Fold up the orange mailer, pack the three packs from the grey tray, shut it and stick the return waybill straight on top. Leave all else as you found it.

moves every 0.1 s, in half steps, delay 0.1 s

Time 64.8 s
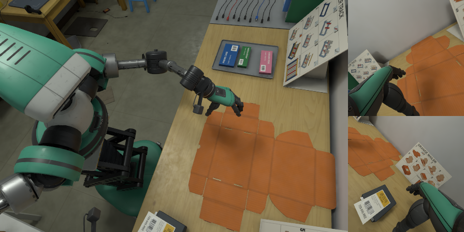C560 R453673234499600500600501495096t515488623i521606624m504606625r487607622l472604602e345614233 L521677347500600500400500505096t515512623i521394624m504394625r487393622l472396602e455667413

hold
R498492500e497506493 L498490500e498504491
R498476500e493508482 L498472500500500498500e490502478
R496456499500500498500e491502474 L496454499e483494464
R496448499e495486473 L498448500e477484461
R498456500e501474476 L498458500e477480463
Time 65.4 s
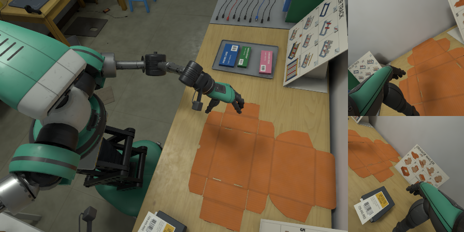C560 R453666233500600501600500495096t515488623i521606624m504606625r487607622l472604602e344615229 L521669347501600500400501505096t515512623i521394624m504394625r487393622l472396602e453666407

R502474500500500502500e506476481 L502476500e478492465
Re506490489 L504496501500500502500e485508471
R504502501 Le494514480
hold
hold
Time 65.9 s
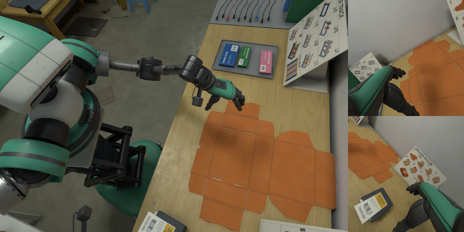C560 R453663233499600501600501495096t515488623i521606624m504606625r487607622l472604602e345612226 L521667347500600500400500505096t515512623i521394624m504394625r487393622l472396602e449666402

hold
hold
Lt500501499i500498499
Lt500508497i500491496m500495498r500498499
Lt499515492i500484491m500490494r500492495l499495497
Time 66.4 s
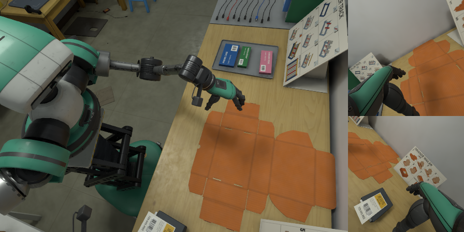C560 R453663233499600501600501495096t515488623i521606624m504606625r487607622l472604602e345612226 L521666347500600500400500505096t515514622i521393624m504392625r487393621l472396602e450666401

Lt500520487i500479485m500482487r500483489l499489492
Lt501516487i500484488m500482486r500482487l498483485
Lt500509491i500490490l499487488
Lm500494495r500493494
Li500498497r500495496l499496495
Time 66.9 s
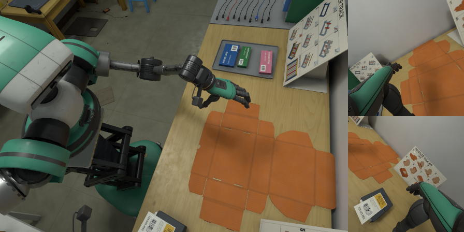C560 R453663233499600501600501495096t515488623i521606624m504606625r487607622l472604602e345612226 L521666347500600500400500505096t515535607i521371609m504371609r487373607l470379588e450666401

Lt500501499l499497496
Rt500499499i500502499 Lr500499499
Rt500492497i500509496m500505498r500502499
Rt498485492i500517490m500513492r500510495l499505497
Rt499481487i500521485m500518487r500513492l499511492
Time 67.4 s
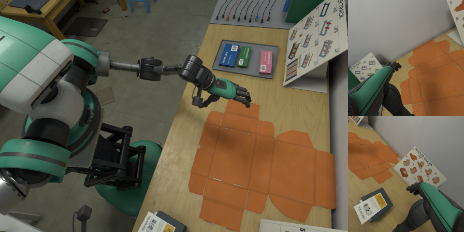C560 R453663233499600501600501495096t515483621i521609623m504609624r487608621l472605602e345612226 L521666347500600500400500505096t515536606i521370607m504370608r487369605l470377586e450666401

Rt499484487i500514488m500517486r500520485l498517485
Rt501490491i500509490m500512491r500514488l499513488
Rr500509492
Rl499505494
hold
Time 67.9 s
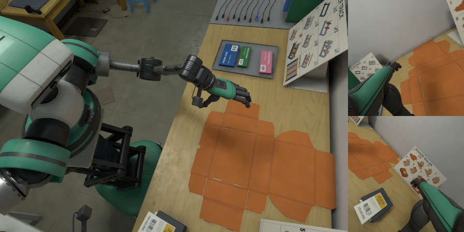C560 R453663233499600501600501495096t515464607i521629607m504630609r487630605l470623586e345612226 L521666347500600500400500505096t515536606i521370607m504370608r487369605l470377586e450666401

B500503498
B500511494
B500524487
B501536480
B501547474
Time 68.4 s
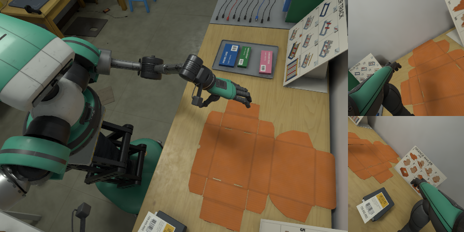C560 R451663236499600501600501493096t515464607i521630607m504630609r487630605l469625583e343612231 L521666348500600500400500507096t515536606i521370607m504370608r487369605l470377586e451666404

B502554469
B502561466
B502564464
B502565463
B502563464
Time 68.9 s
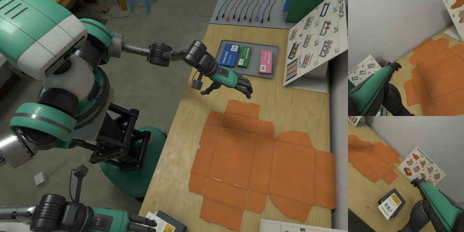C560 R440663259499600501598501480096t515464607i521630607m504630609r487630605l469625583e332612268 L525666362500600500402500520096t515536606i521370607m504370608r487369605l470377586e462666426

B502560466
B501553470
B501545474
B501534480
B501523487
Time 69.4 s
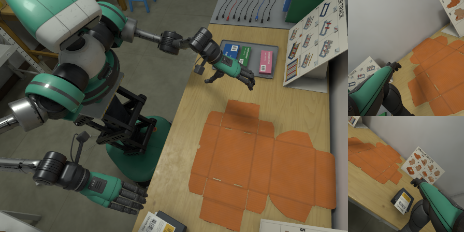C560 R434662278499600500596501470096t515464607i521630607m504630609r487630605l469625583e328612297 L529666372500600499404500529096t515536606i521370607m504370608r487369605l470377586e472666441

B500511494
hold
hold
hold
hold
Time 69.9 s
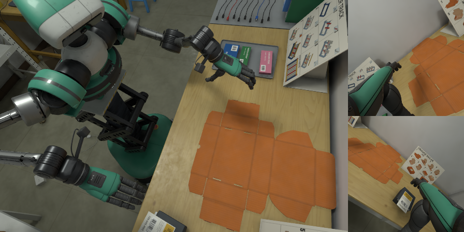C560 R434663279500600501595501469096t515464607i521630607m504630609r487630605l469625583e327612300 L529666372500600500405500530096t515536606i521370607m504370608r487369605l470377586e474666443

hold
hold
hold
hold
hold
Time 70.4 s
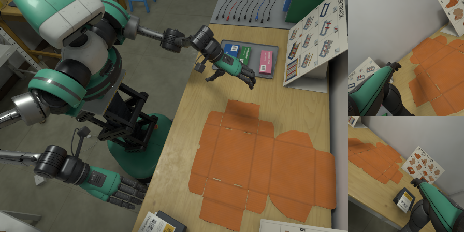C560 R434663280499600501595501470096t515464607i521630607m504630609r487630605l469625583e327612300 L529666372500600500405500530096t515536606i521370607m504370608r487369605l470377586e474666443

R504498499498498500500
R513496496496496497500
R524492490495494495500
R535488486495492493500
R546486483491488492500e529526465
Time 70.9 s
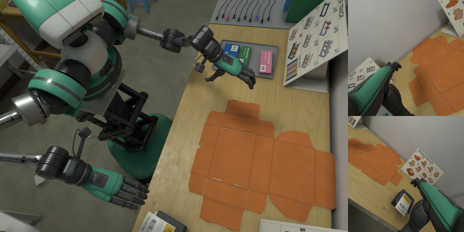C560 R438661278502600498596497473096t515464607i521630607m504630609r487630605l469625583e330613297 L529666372500600500405501530096t515536606i521370607m504370608r487369605l470377586e474666443

R557484480490486490500e536534460
R565482478488484488500e545540456
R574480478489484486500e552544455
R584478478487484483500
R590480479487486481500
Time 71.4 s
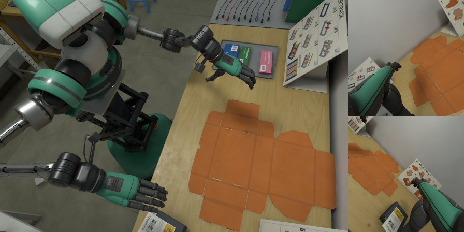C560 R456657272514599490598485487096t515464607i521630607m504630609r487630605l469625583e342624286 L529666372500600500405501530096t515536606i521370607m504370608r487369605l470377586e474666443

R596482480488486479500
R600482481490486480500
R601488481492488480500
R601494483492490480500
R603500485494492478500
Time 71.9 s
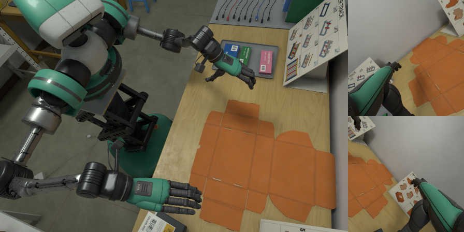C560 R479653268529594485595470499096t515464607i521630607m504630609r487630605l469625583e358637279 L529666372500600500405501530096t515536606i521370607m504370608r487369605l470377586e474666443

R602510491498494481500e596574500
R599522495499496484500e598580511
R596536500500498488500e596578521
R593544506502498490500e592572530
R587554515505498493500e588568540
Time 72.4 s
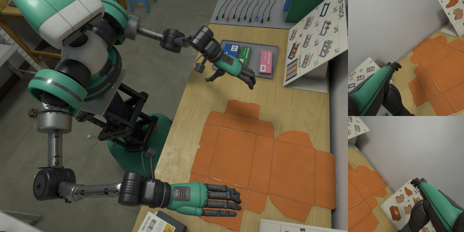C560 R506659267543589487590457503096t515464607i521630607m504630609r487630605l469625583e387658282 L529666372500600500405500530096t515536606i521370607m504370608r487369605l470377586e474666443

R581564524507498495500e583564547
R575572531506500499500e576558551
R570576538508500502500e569552554
R563576545507498503500e563544555
R554574549507496505500e552538555
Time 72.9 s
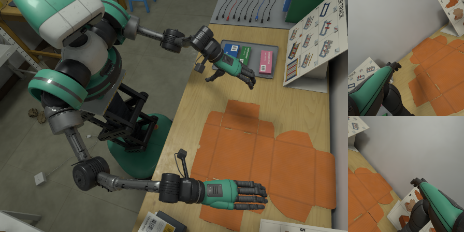C560 R525677275543590494590457502096t515464607i521630607m504630609r487630605l469625583e406672295 L529666372500600500405500530096t515536606i521370607m504370608r487369605l470377586e474666443

R545570552507496505500e545534554
R537564552507496505500e538528548
R531554549505496505500e530522543
R525544541503498505500e524516535
R516532532504498503500e517512526
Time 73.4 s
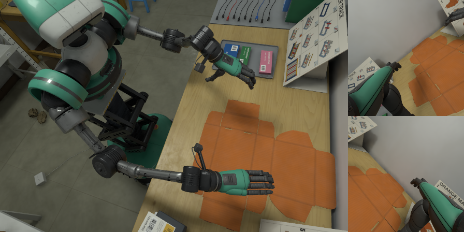C560 R533691287539592500592461503096t515464607i521630607m504630609r487630605l469625583e414678305 L529666372500600500405500530096t515536606i521370607m504370608r487369605l470377586e474666443

R510520520502498502500e511508516
R504510511
hold
hold
hold
hold
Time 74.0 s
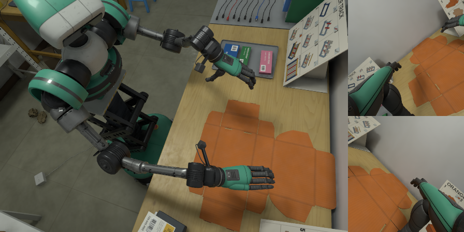C560 R535695291537593501593462503096t515464607i521630607m504630609r487630605l469625583e416680309 L529666372500600500405500530096t515536606i521370607m504370608r487369605l470377586e474666443

hold
L500500498
L506506491498504498500
L517518477497508493500e500498500
L528532461496512491500e500498502
L539544446492516486500e500498500
L544556439489520484500e500502500
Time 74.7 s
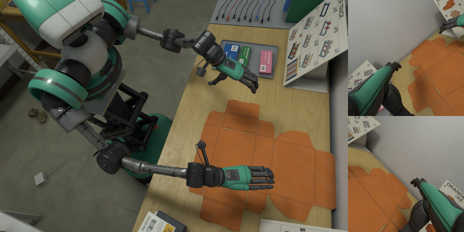C560 R535695291538593501593462503096t515464607i521630607m504630609r487630605l469625583e416679309 L533671367505600498407505536096t515536606i521370607m504370608r487369605l470377586e474666442

L549562436488524479500e500502502
L550566441486524479500e501500504
L551566449486522479500e501500504
L548562461486520479500e501502504
L542554472488518479500e499504504
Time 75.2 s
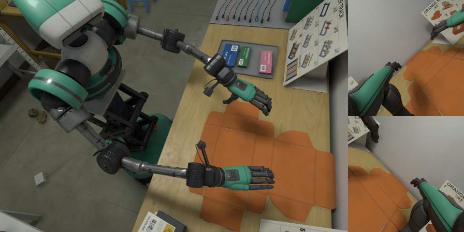C560 R535695291537593501593463503096t515464607i521630607m504630609r487630605l469625583e416680309 L546686352519597486418524552096t515536606i521370607m504370608r487369605l470377586e474665442

L534544482487514481500e501502506
L527532489491510486500e499502506
L517518495494506491500e500502502
L507508497e500502500
hold
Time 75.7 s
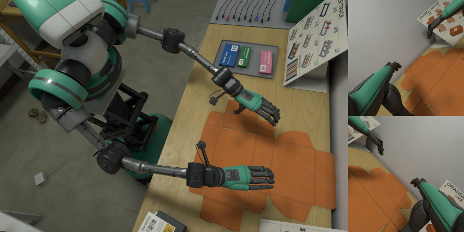C560 R535695291537593501593463503096t515464607i521630607m504630609r487630605l469625583e416680309 L553695348529593478426536557096t515536606i521370607m504370608r487369605l470377586e474666443

hold
hold
hold
R500536500 L500536500
R500574500 L500572500
R500598502 L498596500500500500500
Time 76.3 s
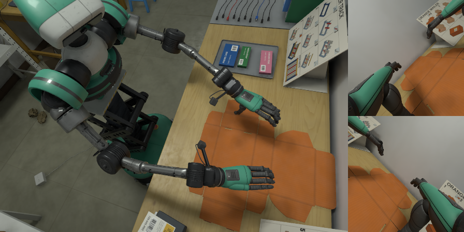C560 R535696290538593501593462503096t515464607i521630607m504631609r487630605l469625583e416680309 L554696348529593477427537557096t515536606i521370607m504370608r487369605l470377586e474666443

R500586500 L500584500
R498554500 L498556500
R498520500
hold
L500498502
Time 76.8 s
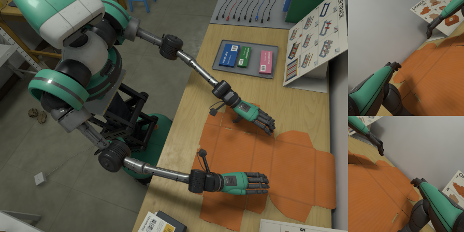C560 R535713290538593501593462503096t515464607i521630607m504630609r487630605l469625583e415684312 L554714347529593477427537557096t515536606i521370607m504370608r487369605l470377586e470672440

hold
hold
R498522500 L498522500
R496540499 L496540499
R496538499 L496536499
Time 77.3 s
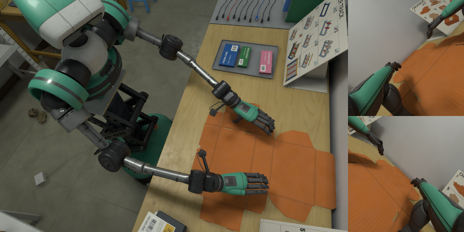C560 R535716290537593501593463503096t515464607i521630607m504630609r487630605l469625583e415684312 L554716348529593477427537557096t515536606i521370607m504370608r487369605l470377586e470672440

hold
L500512502
R500510500
Lt502500500
R496508501t500501500 L497510504
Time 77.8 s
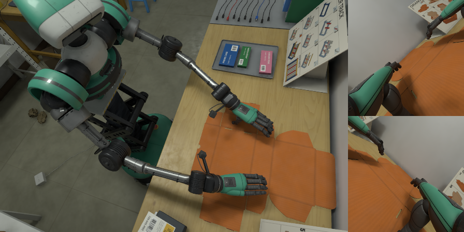C560 R535718291537593501593463503096t515463606i521630607m504630609r487630605l469625583e415684313 L553718347529593477427536558096t514536606i521370607m504370608r487369605l470377586e469673438

R489508506t501501500 L491510506
R479510512500500500500 L481512515
R468510520 L467512522500500500500t503501500
R453510530t503499499 L455512532e494528562
R442510538502500500500t503498499 L445514540500498502500t502502499
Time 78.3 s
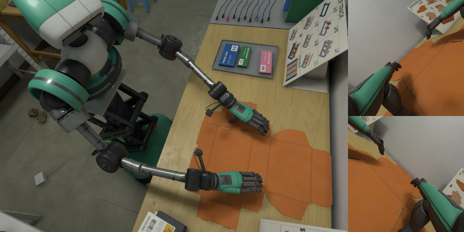C560 R529719294536593501593464504096t514465606i521630607m504630609r487630605l469625583e409689312 L547718351528594478427535558096t515536607i521370607m504370608r487369605l470377585e469677446

R434510544502500502500 L436514547500498502500
R427510549501500504500t503499500 L427514549502500502500
R422510554 L421514552502500502500
R418510555501500504500 L418514555502500502500
R416510557 L416514557502500502500e472520580
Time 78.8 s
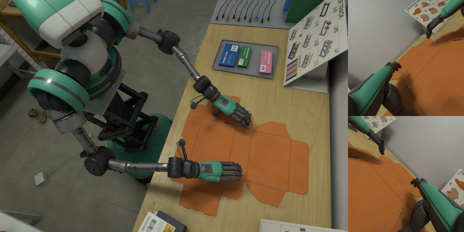C560 R513719305533594501594467504096t515463605i521630607m504630609r487630605l469625583e394696312 L531719361525595480425532558096t516537605i521370607m504370608r487369605l470376585e466682461

R416512557499500504500 L413514558502500502500
R418512557499500504500t501501501 L416514557502500502500t500499501
R420510556501500504500 L418514555502500502500
R425510553501500504500t501501502 L423514550502500502500t500499502
R430510547 L428512547502500502500t500499502
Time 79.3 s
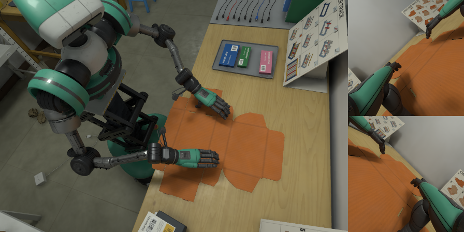C560 R492720318528596501596472503096t515463605i521630607m504630609r487630605l469625583e375701314 L511720375522596482425528559096t516537605i521370607m504370608r487369605l470376585e459685479

R437510543500500502500 L437512543502500502500t500499501
R446510536502500502500t502501501 L446512536e477494544
R458510528 L458512528500500500500
R472510519 L470512521
R483510513 L481512513500500500500
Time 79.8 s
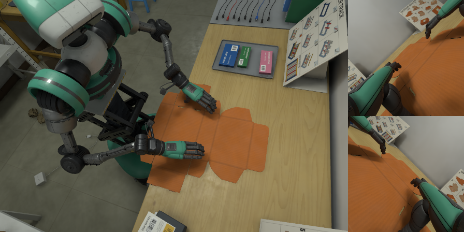C560 R479721327525597501597475504096t515464606i521630607m504630609r487630605l469625583e363702317 L497720383520597484424525560096t515536606i521370607m504370608r487369605l469376585e453685489

R493508507t502501501 L493510507
hold
R498508502500502498500t503501501
R498508502
hold
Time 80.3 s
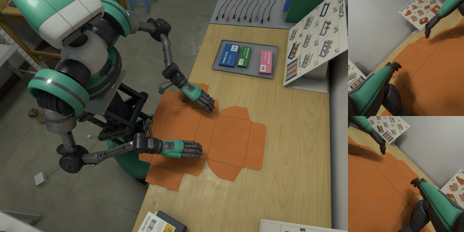C560 R477721328525597501597475503096t514464606i521630607m504630609r487630605l469625583e361702317 L496721384519597485424524560096t515536606i521370607m504370608r487369605l469376585e453684491

R500504502t504500501 L499506504
R500490502 L499492504
R500476502t504500500e501502504 L500476502
R500476500e501502504 L500476500
Rt499500500
Rt497500500
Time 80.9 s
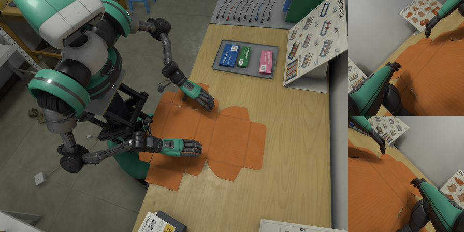C560 R477717328526597501597474503096t518464607i521630607m504630609r487630605l469625583e361702318 L496717385520597484424525560096t515536607i521370607m504370608r487369605l469376585e453684491

hold
Lt500501499
B496500500
B483499500
R498498502 L498498502 B468499499
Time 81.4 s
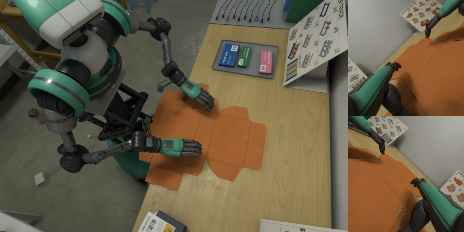C560 R477718328526597501597474503096t515464607i521630607m504630609r487630605l469625583e359702319 L495718385520597484424525560096t515537606i521370607m504370608r487369605l469376585e451684492

B457498498
B457499498
B467499499
hold
hold
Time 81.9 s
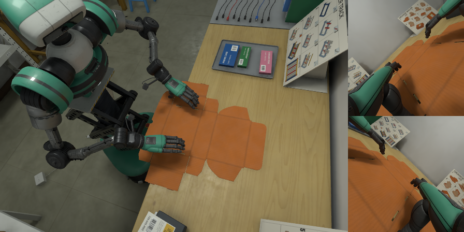C560 R458716333527596501596473503096t515464607i521630607m504630609r487630605l469625583e343702323 L477716390521596484424526560096t515537606i521370607m504370608r487369605l469376585e436683496

hold
hold
hold
hold
hold
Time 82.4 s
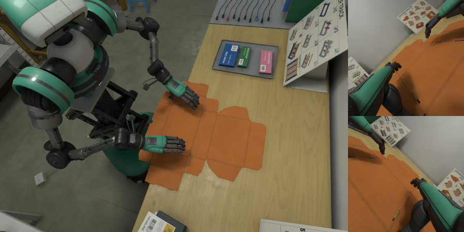C560 R459717332526597501597474502096t515464607i521630607m504630609r487630605l469625583e343702323 L478717389520597484424526560096t515537606i521370607m504370608r487369605l469376585e436683496

hold
hold
hold
R494494501m500498501l501499501 L502494500498498502500t500499501i500500501l501501501
R476476506t500506506i500494506m500493506r500494505l502495506 L520474504491486517500t500494506i500506505m500506505r500506505l502506507
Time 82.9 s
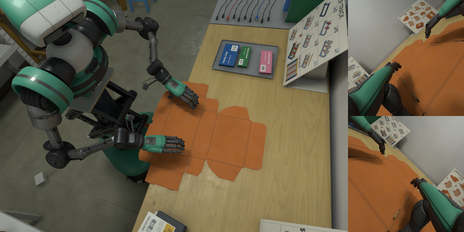C560 R459717333526597501597474502096t515464607i521630607m504630609r487630605l469625583e343702323 L478717389520597484424526560096t515537606i521370607m504370608r487369605l469376585e435683496

R457458512t500512510i500488510m500488510r500489510l503490510 L539452508482472531500t500488510i500512510m500511510r500512510l502510510
R452454517t500511509i500487510m500488510r500489509l502491509 L549442510476466540500t500489509i500513510m500511510r500512509l501512510
R457466520t500509505i500486509m500487508r500488509l501491508 L549448510474466542500t500491506i500512509m500512509r500512509l501511509
R469482523500496502500t500505503i500487508m500486507r500487508l500491508 L549460510475466542500t500494503i500513508m500513508r500512507
R477494524498490502500t500504502i500488507m500487505r500487506l500490508 L551470510475464542500t500496502i500507504m500507503r500510506l500505504
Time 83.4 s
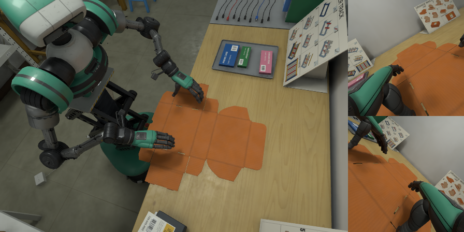C560 R449709336526596501596474502096t515477617i521613620m504613622r487615617l472613596e336700323 L486706391498595469407510536096t515523617i521386620m504385621r487385617l472391599e439682494

R482500527495482503500t500504502i500487504m500488503r500487503l500490507 L551476510475464542500t500496502i500507503m500506503r500505503
R484500531495476505500t500505503i500489502m500490501r500489501l500490506 L549480510475462542500t500495503r500502501
R486498538495468507500t500508504m500495500r500494500 L547482511475462542500t500495503i500501500m500499500
R488498540493464507500t500510504m500497500r500496500 L547484511475462542500t500493502i500506503m500505501
R488500542492458509500t500513503 L549488512475462542500t500499500i500500501m500501500e509500483
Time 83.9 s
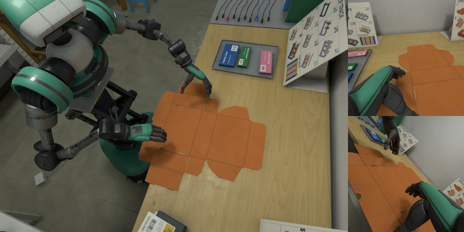C560 R445708343523597501595477519096t515484622i521596626m504598626r487598621l472599605e335698319 L497701392480583448402482509096t515516621i521394624m504392625r488393621l472395602e440682490

R490500543492456509500t500509502i500495501m500497500r500499500 L547490509475464542500t500496501m500501500
R492500543490452508500t500503500i500501500m500499500 L547494509474466540500t500499501m500499500
R492500543490452508500t500506501i500498500m500499500 L543498508474466538500
R494500544490452508500t501519502i500492501m500496500 L545502511475466536500t500500501
R494500542492452509500t500500499i500502500m500501500e554496486 L543504510475468536500
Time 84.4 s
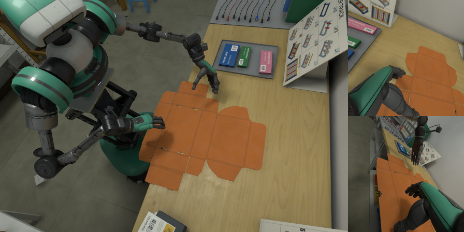C560 R442709354515599500580488559080t515499625i521594626m504595626r488597621l472598606e345693308 L509698394475557422417445487096t515512623i521395624m504394625r488393621l472395602e442684485

R497500538492456509500t500494499 L543506510474468538500
R497500536492460509500i500506499 L543506508474468540500
R496500530493466507500 L543506508474466540500
R497500526495470505500 L541508508476466540500
R496502520497478504500 L539510508476466540500
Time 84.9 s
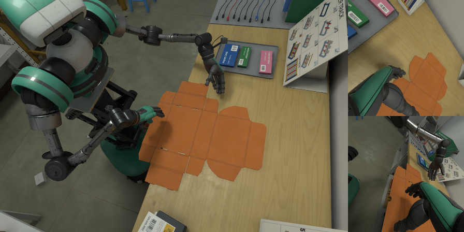C560 R441709363510599497557497582084t515497625i521596626m504596626r488597621l472598606e356692307 L520698396483532407442421483096t515512623i521395624m504394625r488393621l472395602e443685480

R499502514497484504500 L541510508475464542500
R499510506 L540512506475464544500
R500520502 L540514506475464544500
R498536500 L540516506477462544500
R500542500 L536518505477464542500
